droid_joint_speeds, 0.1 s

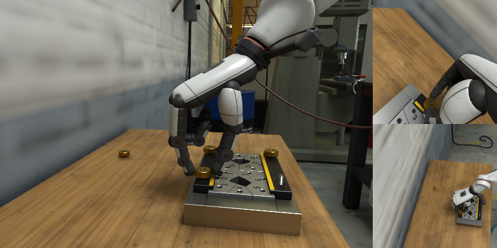R joints -14 -2 125 -3 22 -8, 571 150 76, 3 1 -100, 97 25 3, 13, tips 22 40 177, 22 87 179, 9 62 105, -14 57 94, -30 55 85. Torso joints 455. Base. Camera 520 618 243, 16 -97 -20, -99 -16 1

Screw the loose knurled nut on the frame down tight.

[0.00, 0.00, 0.01, 0.00, -0.01, 0.01, 1.00, 0.009, 0.112, -0.029, 0.019, -0.093, -0.029, 0.000, -0.001, -0.042, 0.001, 0.000, -0.042, -0.004, 0.009, -0.031, 0.000, 0.000, 0.000, 0.00]
